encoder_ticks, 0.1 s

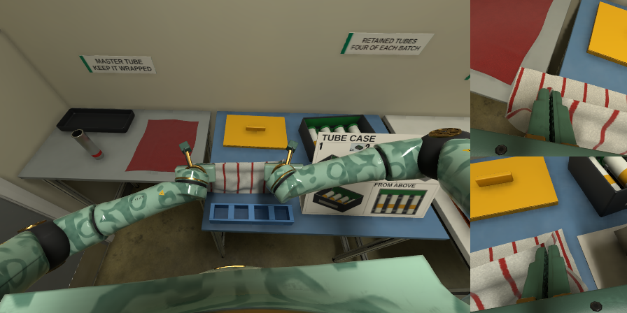R joints 66 35 -112 110 42 -104 140, 450 -196 124, 69 -26 -68, -21 -97 15, 2. L joints 35 24 -72 104 23 -95 103, 465 86 126, 71 3 -70, 1 -100 -3, 2. Torso joints 471. Base. Camera 102 -6 679, 58 -5 -81, -8 -100 0
2794,2443,775,3297,2524,869,3643,2,2450,2324,1225,3228,2313,972,3217,2,471,0,0,2048

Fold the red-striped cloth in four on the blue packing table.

2801,2426,776,3231,2515,943,3595,0,2469,2307,1222,3166,2311,1022,3194,4,471,0,0,2048
